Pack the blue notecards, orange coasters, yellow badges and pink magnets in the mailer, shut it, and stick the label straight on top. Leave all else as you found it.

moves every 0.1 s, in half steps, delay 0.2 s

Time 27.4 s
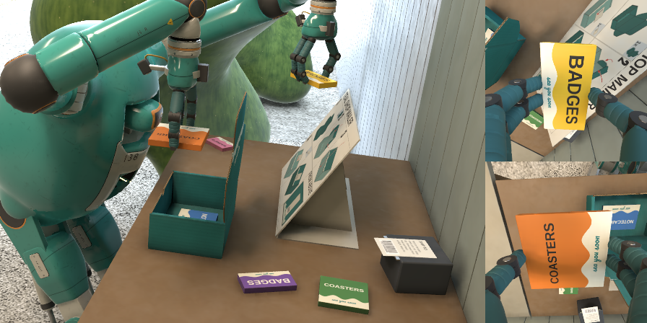C522 R483606541501600499510501599092t500444646i512554647m488554647e425580506 L554595630502600499585499552050t500533645i512467646m488467646e531565697

R504498498501500501500e504496498 L504502498e498490496
Re506506497 L503508500501500501500
hold
R499496501
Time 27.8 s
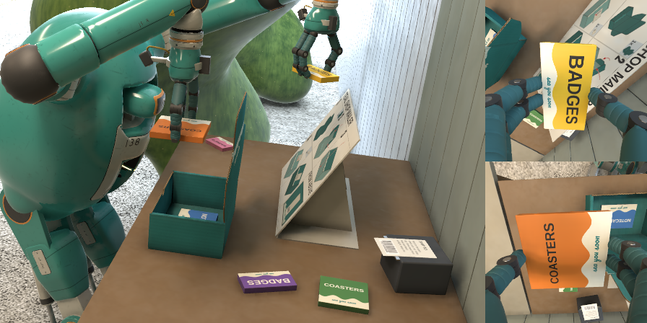C522 R484604541500600500510500599092t500444646i512554647m488554647e425577507 L555594630501600500585499552050t500533645i512467646m488467646e529560696

hold
hold
L500498500 B497497502
B493493504
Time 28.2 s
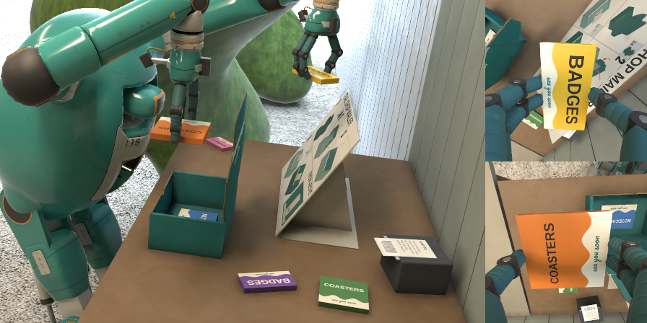C522 R484604541500600500510500599092t500444646i512554647m488554647e426578506 L555594630500600500585500552050t500533645i512467646m488467646e529560696

B488488507
L494496497500500500500 B483483511
B479477514
B475473516
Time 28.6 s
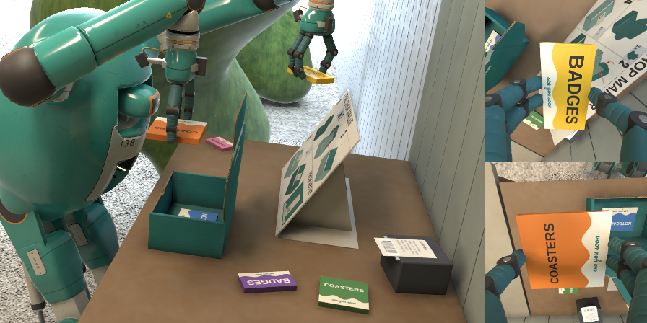C522 R481604540500600500509500600092t500444646i512554647m488554647e424578505 L551594630500600500584500554050t500533645i512467646m488467646e525560696

B472470518
B469467520
B467464522
B465463523
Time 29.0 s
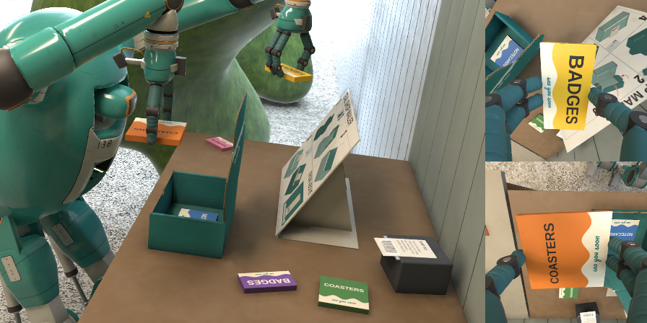C522 R472604535500600500504500600092t500444646i512554647m488554647e417577498 L537594629500600500582500558050t500533645i512467646m488467646e509560694

B465462524
B465462523
B466463522
B467465521
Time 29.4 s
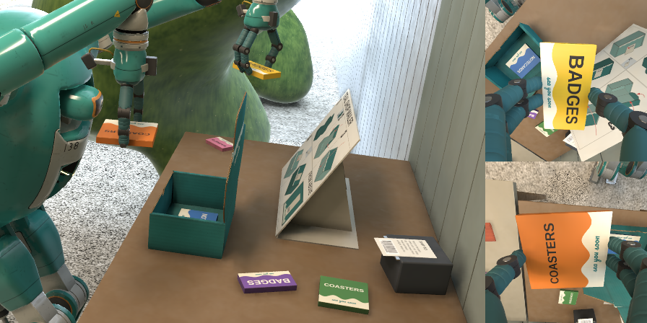C522 R459604529500600500497500600092t500444646i512554647m488554647e408577489 L518594627500600500577500563050t500533645i512467646m488467646e486560690

B470468520
B472471519
B476475516
B480479513
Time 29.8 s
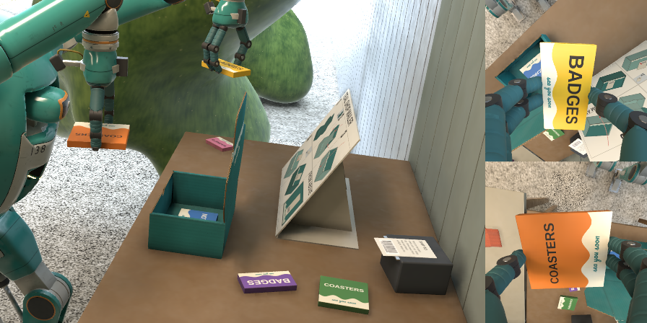C522 R448604522500600500490500600092t500444646i512554647m488554647e399577479 L500593624500600500573500568050t500533645i512467646m488467646e465560684

B485484510
B489488507
B494494504
hold
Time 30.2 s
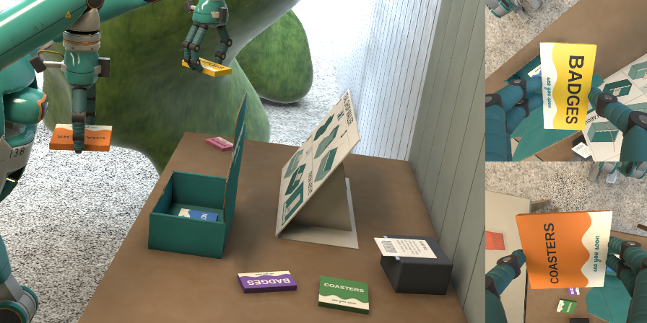C522 R442604518500600500487500599092t500444646i512554647m488554647e394577472 L490593621500600500571500571050t500533645i512467646m488467646e451560680

hold
hold
hold
hold
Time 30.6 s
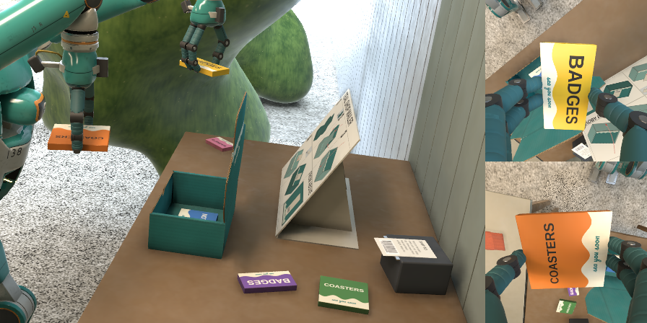C522 R442604519500600500486500599092t500444646i512554647m488554647e394577471 L490594622500600500570500571050t500533645i512467646m488467646e449560680

hold
hold
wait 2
L495520490493494493500e494496521
L491546478482488487500e489504541
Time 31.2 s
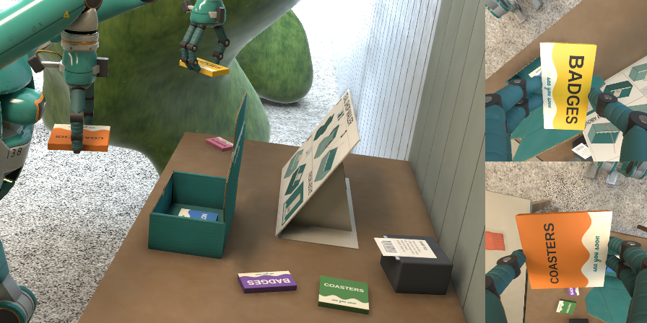C522 R442604518500600500486500599092t500444646i512554647m488554647e394577471 L490594622500600500570500571050t500533645i512467646m488467646e449560680

L490574466474480481500e491522554
L490594455471472479500
L491604445480466487500
L495608438490460499500
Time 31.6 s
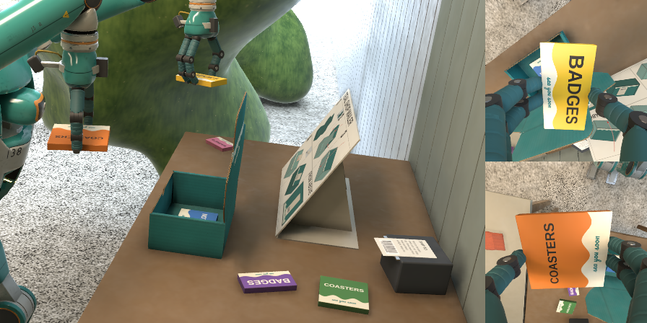C522 R442604518500600500486500599092t500444646i512554647m488554647e394577471 L488603617509599489564502577050t500533645i512467646m488467646e448562687

L504614430509454514500
L510618427522452526500
L518614430521460527500
L523604440512470519500
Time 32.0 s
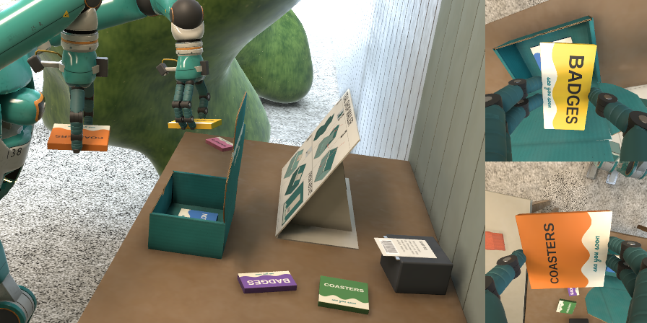C522 R442604518500600500486500599092t500444646i512554647m488554647e394577471 L487626604514598488539506592050t500533645i512467646m488467646e453570682

L521578457505480510500
L516548474500488503500
L511522488
hold
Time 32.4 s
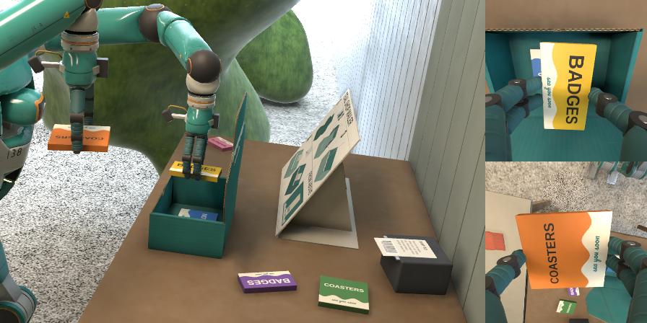C522 R442604518500600500486500599092t500444646i512554647m488554647e394578471 L491648591500600501515499599050t500533645i512467646m488467646e458582659

hold
hold
L500500500
L500504500
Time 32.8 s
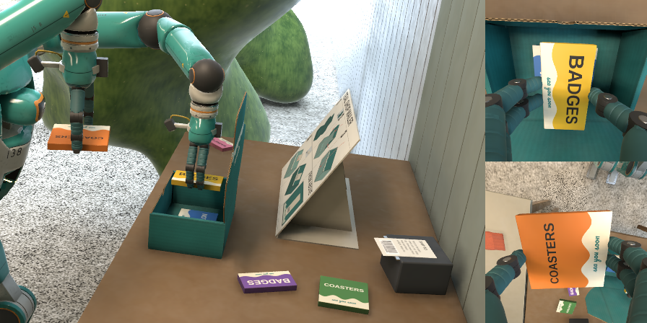C522 R442604518500600500486500599092t500444646i512554647m488554647e394577471 L492651590500600500513500599050t500533645i512467646m488467646e458584656

L500520500
L500540497
L500566497
L501582496
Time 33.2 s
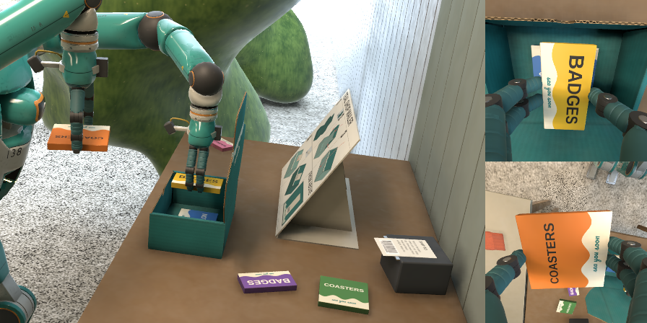C522 R442604518500600500486500599092t500444646i512554647m488554647e394577471 L492654590500600500513500599050t500533645i512467646m488467646e459585656

L500582497500498500500
L500568497
L499544499
L500524500t500491499i500508499m500508499
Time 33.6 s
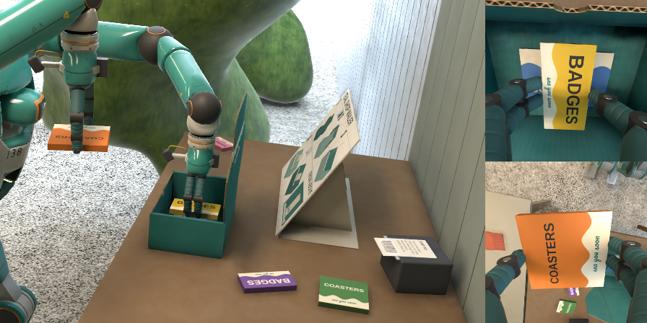C522 R442604518500600500486500599092t500444646i512554647m488554647e394578471 L492670589500600501512500599050t500533645i512467646m488467646e459593654

L500512500t500497500i500503500m500503500
Lt500501500i500499500m500499500
Lt500502500i500498500m500498500
Lt500503500i500496500m500496500
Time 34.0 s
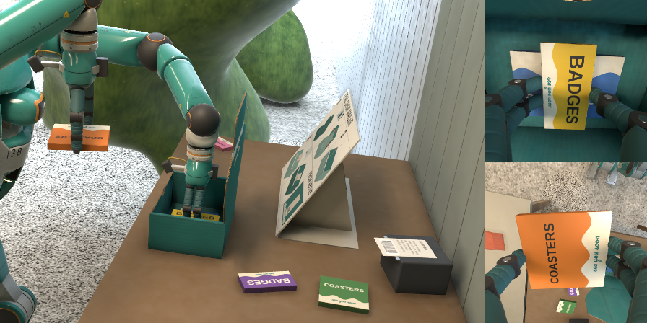C522 R442604518500600500486500599092t500444646i512554647m488554647e394577471 L492675589500600500512500599051t500535645i512466646m488467646e459597653

Lt500503500i500496500m500496500
Li500497500m500497500
Lt500502500
R501502501 Lm500499500
R507514507507502498500e489498498
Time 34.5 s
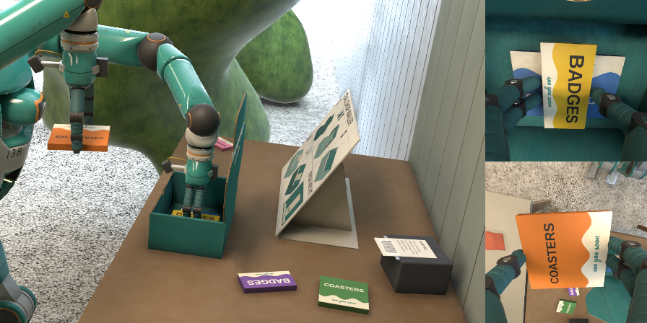C522 R442604518500600500486500599092t500444646i512554647m488554647e394577471 L492675589500600500512500599059t500538645i512462646m488462646e459597654

R518532513517504494500 Lt500501500
R534556528529506486500
R547574543542508481500 L500500500
R555574556547510478500 L500484500
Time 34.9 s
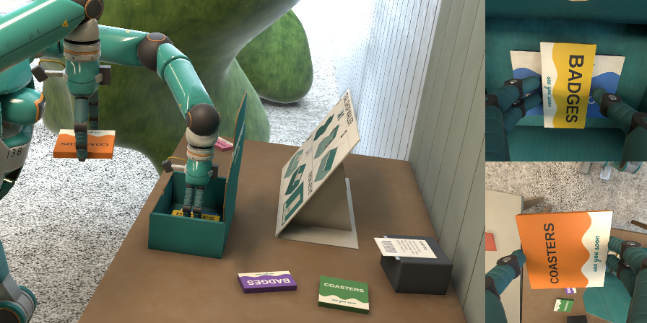C522 R445609521504600508488492599092t500444646i512554647m488554647e392578470 L492675589500600500512500599061t500539645i512462646m488462646e459597654

R558564564547510478500 L500460500
R561548581540512480500 L500430500
R565536595529512483500e551544512 L500414506t500504500i500496500m500496500
R565522606509512490500e592536536 L500416527500504500500t500509500i500491500m500491500
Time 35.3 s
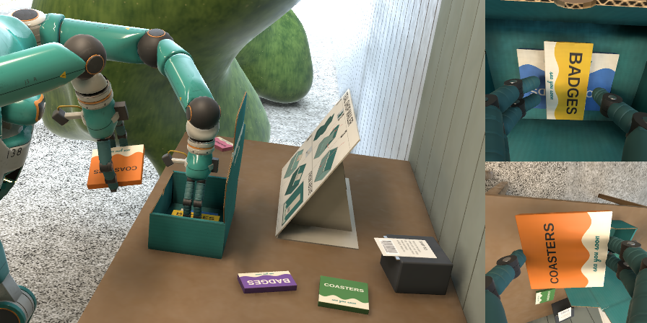C522 R457624534520590538491463592092t500444646i512554647m488553647e387584467 L492670589500600500512500599061t500540645i512462646m488462646e459595654

R564514611490510496500 L498436555500508500500
R568514615470510505500 L500454592500512500500
R570528613457510515500 L499480622500516500500
R568536609454510520500 L502486630500516500500
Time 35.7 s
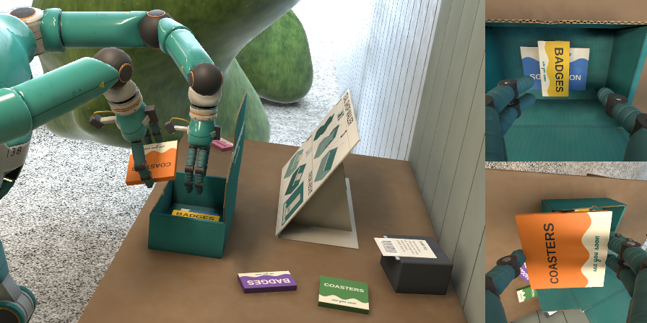C522 R472629555528588538497461592092t500444646i512554647m488553647e405592475 L492653597501600500516500599076t500547645i512454646m488454646e458585661

R562550598460508523500 L504490626500516500500
R556568593468508525500 L504492629500518500500e462486603
R550576587477508525500 L506494636499520499500
R534560567488508519500 L508496638499518499500
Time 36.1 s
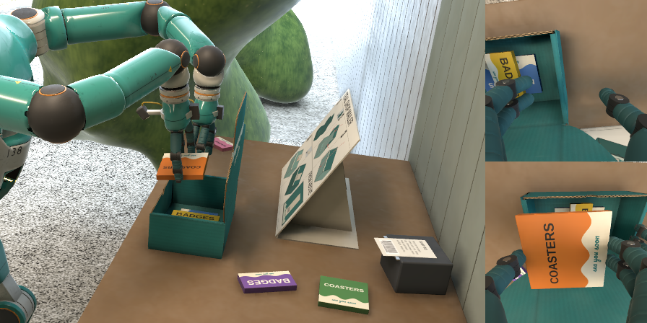C522 R486639577513599509507491599092t500444646i512554647m488553647e435592506 L493650624502600500528500596078t500548645i512453646m488453646e454582685

R519538542495504512500 L510498640499518499500
R508518518499502504500 L510502637499520499500
L510506637499520499500
L510508634499520499500
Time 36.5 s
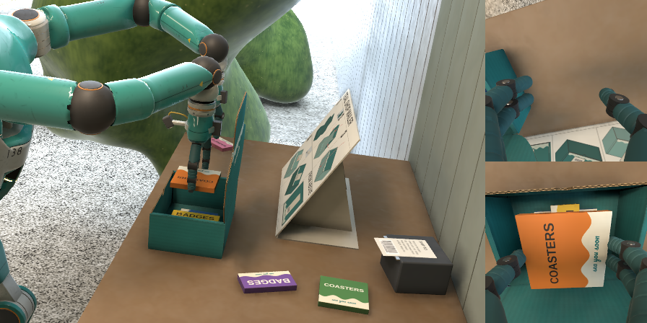C522 R492650589500600500511500599092t500444646i512554647m488553647e444597531 L496650654503600497542501591078t500548645i512453646m488453646e444580707

L511510635499520499500
L513512637500522500500e463502534
L514514641501524501500e473502524
L514514635503524500500
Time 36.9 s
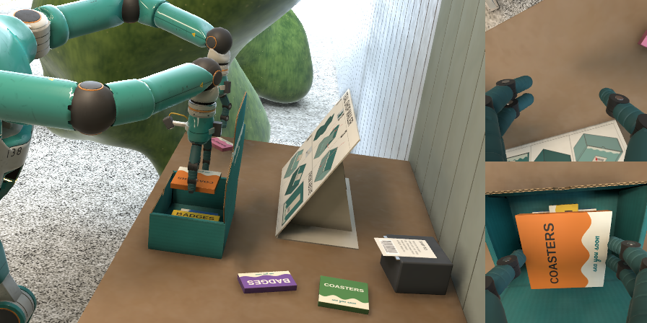C522 R492650589500600500512500599092t500444646i512554647m488553647e444597532 L499652683503600495555502583078t500548645i512453646m488453646e432582720

L512516628504524501500
L513512621506526503500
L513512613506526503500
L511510586507520501500
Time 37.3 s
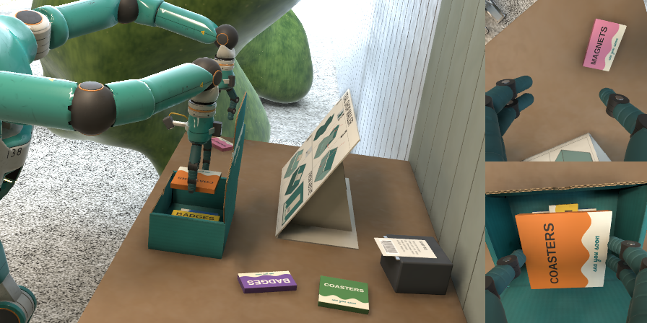C522 R492650589500600500512500599092t500444646i512554647m488553647e444597532 L502655712501600496569502573078t500548645i512453646m488453646e428583724

L507506558506512500500
L504502528503506500500
hold
hold
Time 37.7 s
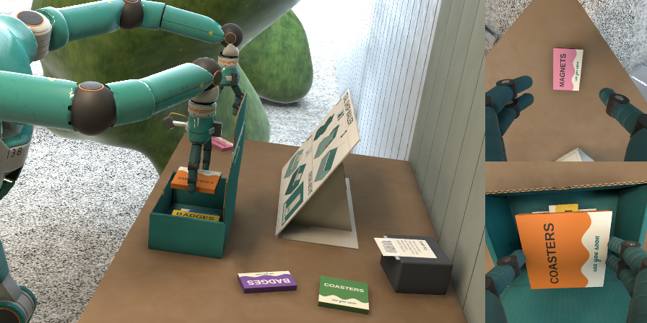C522 R492650589500600500512500599092t500444646i512554647m488553647e444597532 L505657729500600499577500563078t500548645i512453646m488453646e430587723

hold
R500520500 L501516499t500495500i500505500m500505500
R500542500 L503536497t500496500i500503500m500503500
R500566497e499528499 L501558496t500492500i500506500m500506500
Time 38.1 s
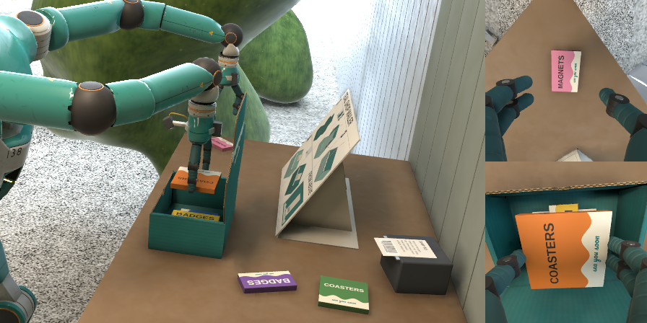C522 R492651589500600500512500599092t500444646i512554647m488553647e444597532 L505657729500600500578500563078t500548645i512453646m488453646e431587723

R500576497500502500500e499532499 L501568496t500499500i500501500m500501500
R500570497 L500566497501502499500t500494500i500505500m500505500
R500556497 L500558497t500501500i500500501m500500501
R501532499 L501542499500500500500
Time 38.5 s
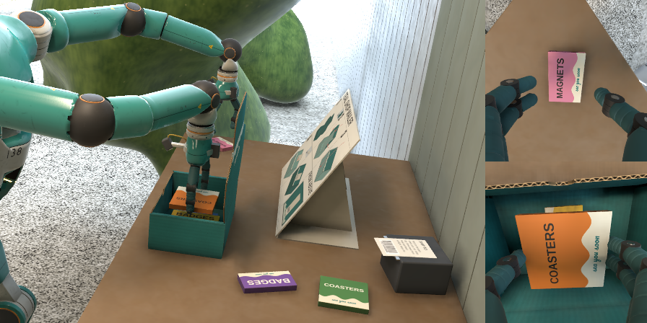C522 R492665589500600500513500599092t500444646i512554647m488553647e444603532 L505670728500600500578500563068t500543645i512458646m488458646e432592722

R500522500t500510500i500492500m500491501 L501534499i500499500m500499500
R500510500t500503500i500497500m500497500 L500524500
R499504501t500499500i500501500m500501500 L500516500
Rt500498500i500502500m500502500 L500508500
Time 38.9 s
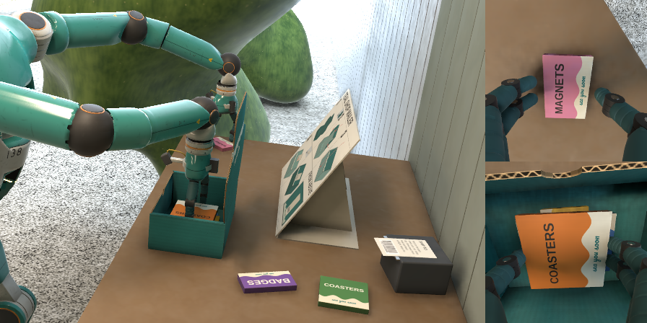C522 R492672588500600500513500599093t500444646i512554647m488553647e443608532 L505679728500600500578500563068t500543645i512458647m488458647e434597720

R500502500t500498500i500503500m500503500
Rt500497500i500504500m500504500
R500498500t500496500i500505500m500504500
R500482500t500497500i500503500
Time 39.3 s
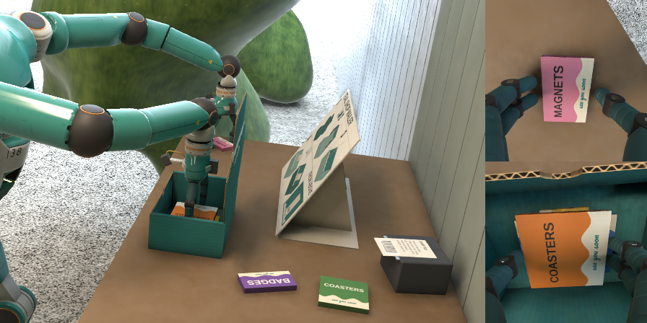C522 R492672588500600500513500599098t500441645i512556647m488556647e443608532 L505680728500600500578500563068t500543645i512458646m488458646e434598720

R500460500t500499500m500502500
R499438499 Li500499501m500499501
R495422493
R481428474
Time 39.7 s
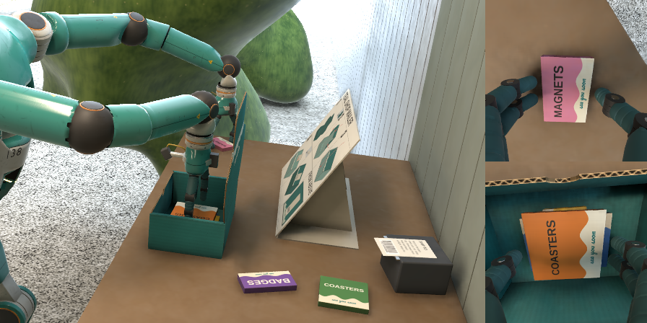C522 R492667588500600500513500599104t500438645i512560647m488560647e444606532 L505680728500600499578501563068t500543645i512458646m488458646e434598720

R463444455e489468438
R443464432e477478410
R430474414e465486394 Li500499500
R421480406e453488389 Lm500499500
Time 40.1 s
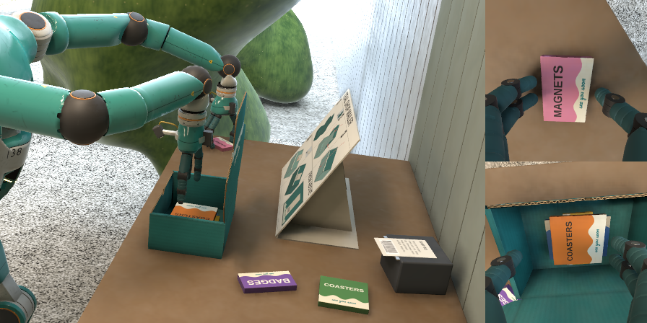C522 R486653581501600500513500599104t500438645i512560647m488560647e442599524 L505680728500600499578501563068t500543645i512458647m488458647e434598720

R423478407
R426480410
R428482412
R430482417
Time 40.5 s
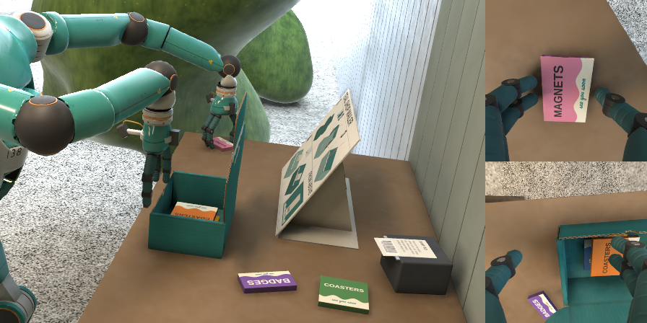C522 R470648562501600501513499599104t500438645i512560647m488560647e432596501 L505680728500600499578501563068t500543645i512458647m488458647e434598720

R434482421
R448486436
R463490455
R481494477499500501500
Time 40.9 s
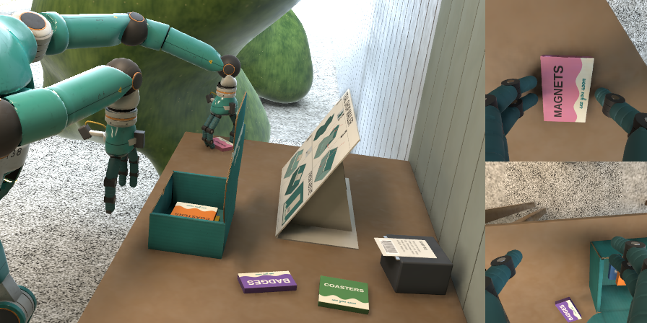C522 R455644545501600501513499599104t500438645i512560647m488560647e417592483 L505680728500600499578501563068t500543645i512458647m488458647e434598720

hold
hold
hold
hold
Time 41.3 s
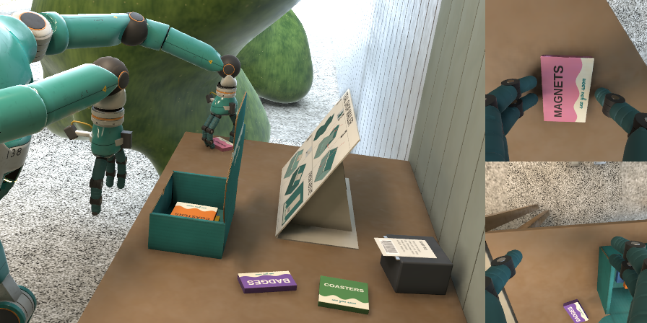C522 R451643540500600500513500599104t500438645i512560647m488560647e410590478 L505680728500600499578501563068t500543645i512458647m488458647e434598720

Lt500496500i500503500m500503500
Lt500488500i500512500m500512500
Lt500488500
Lt500498500i500507500m500507500
Lt500497499
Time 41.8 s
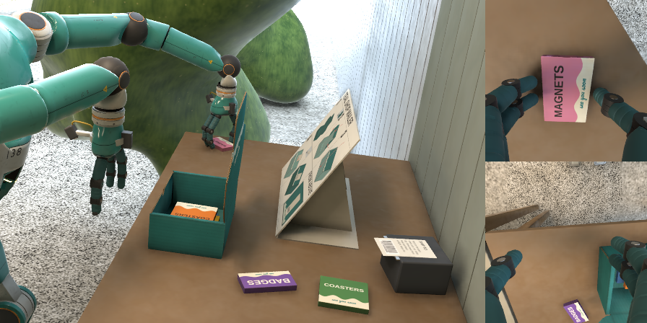C522 R451643540500600500513500599104t500438645i512560647m488560647e410590478 L505680728500600499578501563062t500539646i512460647m488460647e434598720

Lt500491498i500506499m500505499
Lt500486497i500509498m500509498
Li500510498
Lt500487497i500512498m500512498
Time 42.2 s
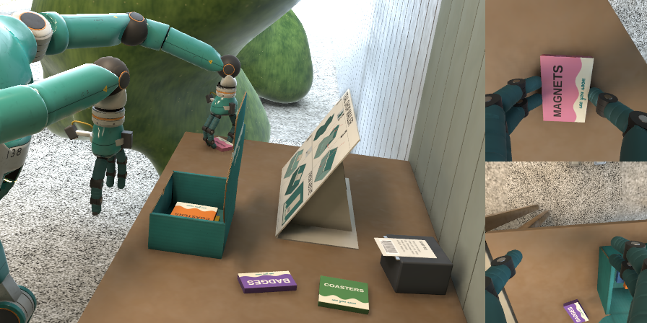C522 R451643540500600500513500599104t500438645i512560647m488560647e410590478 L505680728500600499578501563050t500533645i512465646m488465646e434598720

L500502500
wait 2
L501500501
hold
L500498500
L500486500
L500472497
L498460485501498499500
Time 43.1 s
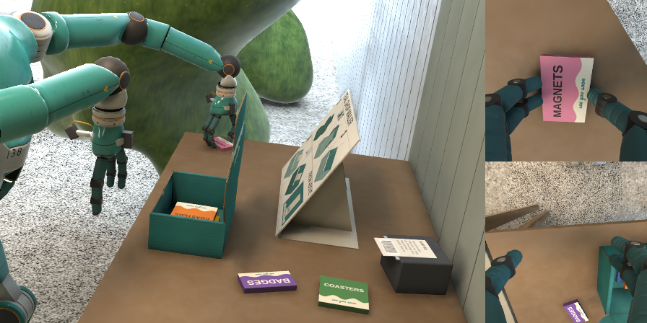C522 R451643540500600500513500599104t500438645i512560647m488560647e410590478 L505679728500600500578500563050t500533645i512466646m488466646e434598720

L494454465
L490460428501494499500e486460509
L487468396501490499500e492462503
L487474382501488499500
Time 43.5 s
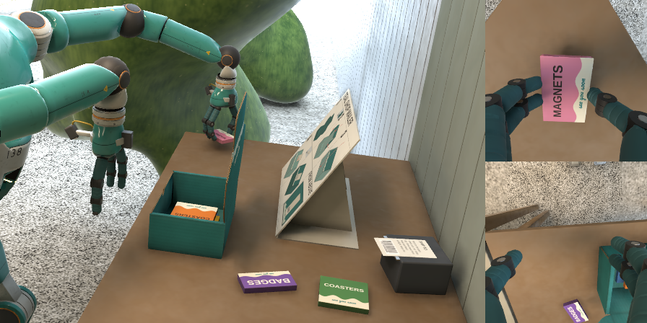C522 R451643541500600500513500599104t500438645i512560647m488560647e410590478 L504671722501600501577499564050t500533645i512466646m488466646e432593722

L489474379501488499500
L491474374501486499500
L492472370501484499500
L493474374500484500500
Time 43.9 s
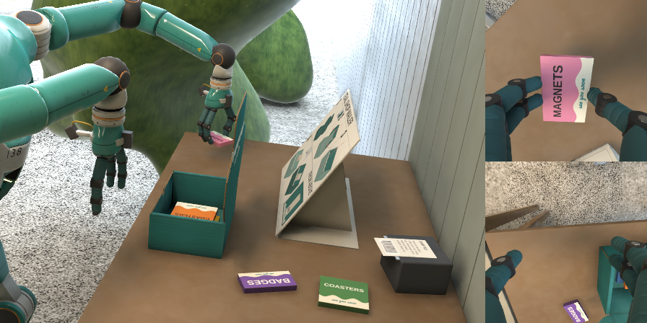C522 R451643540500600500513500599104t500438645i512560647m488560647e410590478 L501665697502600502571497570050t500533645i512466646m488466646e431586722

L495476381499486499500e538488459
L495476381499484499500e542488452
L496474380497482500500e543492447
L495478384497482503500e543494442
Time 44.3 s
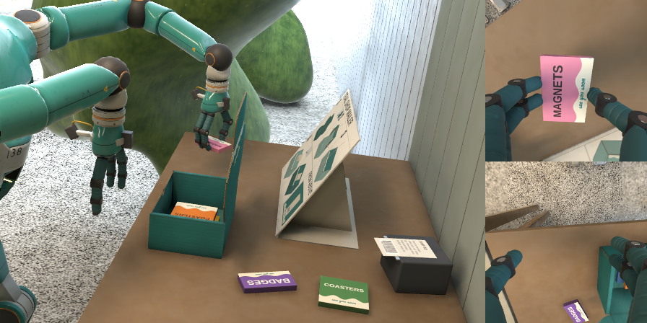C522 R451643540500600500513500599104t500438645i512560647m488560647e410590478 L499660674503600503564495577050t500533645i512466646m488466646e438584715

L494478388499482501500
L494480383497480500500
L492484376496478502500
L493484374496476502500
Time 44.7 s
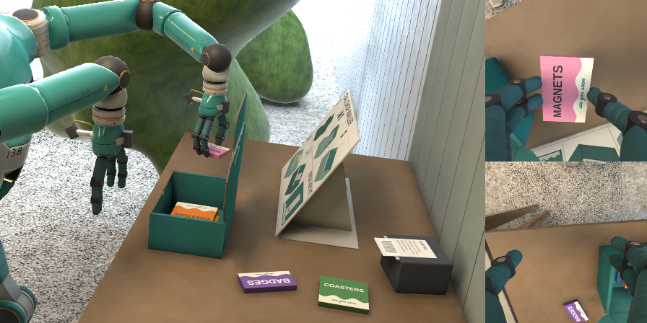C522 R451643540500600500513500599104t500438645i512560647m488560647e410590478 L497654645502600503552496586050t500533645i512466646m488466646e447582702

L494486383497478500500
L491490383497478500500
L491492377497476500500
L491498380499474501500
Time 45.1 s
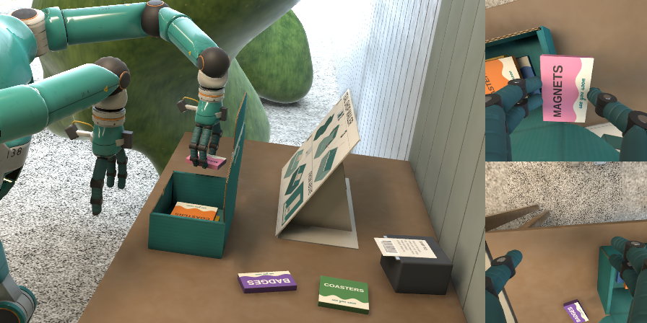C522 R451643540500600500513500599104t500438645i512560647m488560647e410590478 L495651619501600501536499593050t500533645i512466646m488466646e455582685

L491500389499476501500e510500401
L493500410497480500500
L497500438499486499500
L499502469
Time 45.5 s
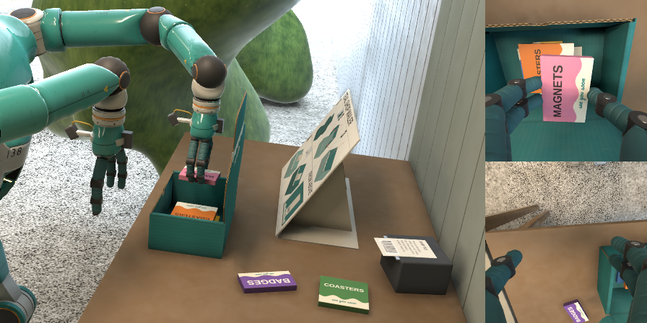C522 R451643540500600500513500599104t500438645i512560647m488560647e410590478 L492650594500600500519500598050t500533645i512466646m488466646e458583663

L500502492500498500500
hold
hold
R516500501491496489500t500506500i500497500m500497500 L500516500
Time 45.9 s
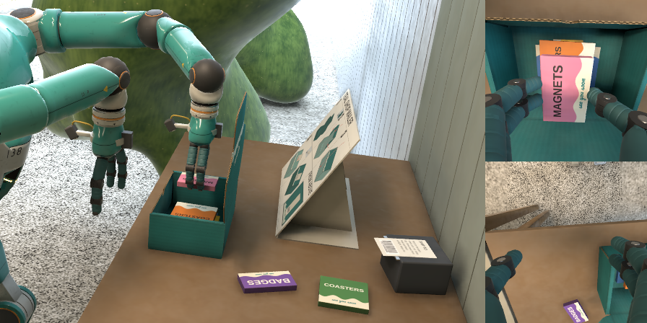C522 R451643540500600500513500599104t500438645i512560647m488560647e410590478 L492651588500600500514500599050t500533645i512466646m488466646e458584655

R535496503482490475500t500513500i500489500m500489500 L500536500
R555490505470482462500t500512500i500489500 L500558503
R571484503461476451500t500508500i500489500m500489500 L502566504500498500500
R578472501455466448500t500504500i500489500m500489500e537484534 L500560503
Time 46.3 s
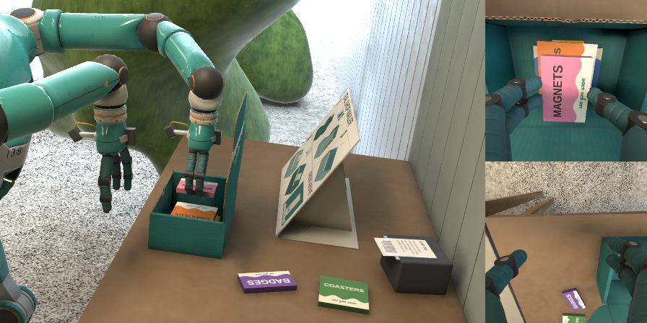C522 R456642540512599491508508599090t500447646i512554647m488554647e413590480 L492656588500600500514500599050t500533645i512466646m488466646e459586655

R578462495453458451500t500503500i500489500m500489500e527478530 L500542500
R571454494456450462500t500505500i500489500m500489500 L499528499
R565450495461444475500t500508500i500488500m500488500 L500516500t500490498i500508499m500508499
R562446497467440489500t500509500i500488500m500488500 L500510500t500497500i500503500m500503500
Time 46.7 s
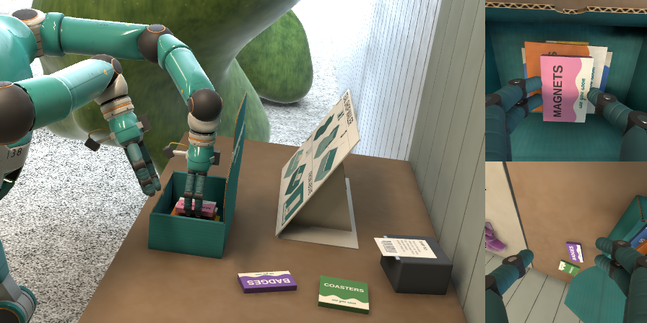C522 R474635539550581470490540591071t500453646i512541647m488541647e420587486 L492667589500600500513500599050t500533645i512466646m488466646e459592654

R559444498472438501500t500510500i500488500m500487500 Lt500501500i500499500m500499500
R554446501479440511500t500512500i500487500m500487500 L500500500t500502500i500498500m500498500
R547456505484446518500t500512500i500494500m500494500 Lt500503500i500497500m500497500
R546462509485452525500t500512500i500494500m500495500 Lt500503500i500496500m500496500
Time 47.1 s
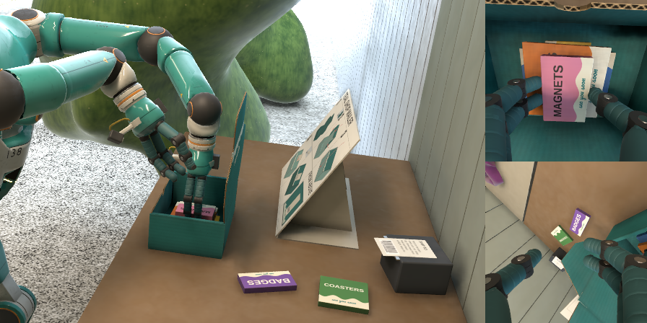C522 R487623539566572478456560567046t500464646i512527647m488526647e417581485 L492669589500600500513500599053t500535645i512465647m488465647e459594654

R546464512488456530500t500501499i500497499m500497499 Lt500504500i500497500m500497500
R544470514490460534500t500504498i500493498m500493498 L501484501i500499500
R543478518490462540500t500503500i500499500m500499500 L500462500
R539488520491468546500t500506499i500497499m500497499 L500438506499504499500
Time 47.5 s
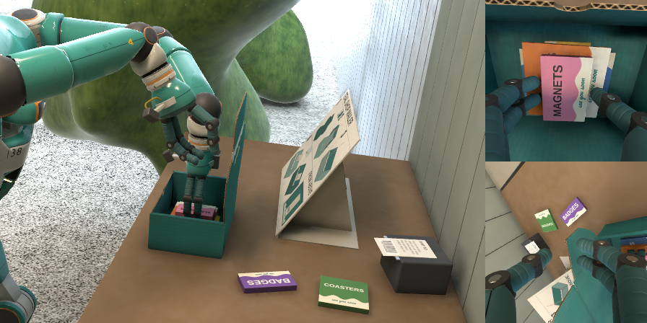C522 R497616541554584493425552541029t500474645i512519647m488520647e418577487 L492669589500600500513500599060t500538645i512461647m488461647e459594654

R539496520492474547500t500509498i500495498m500495498 L500424511497510497500t500497500i500503500m500503500
R532506519493478546500t500503501i500502501m500501501 L501418534494532495500t500489500i500511500m500511500
R526516516495482544500t500501500i500500501m500500501 L502418559491556489500t500488500i500512500m500512500
R516518512496488534500t500498501i500504501m500504501 L504416575490572488500t500488500i500512500m500512500
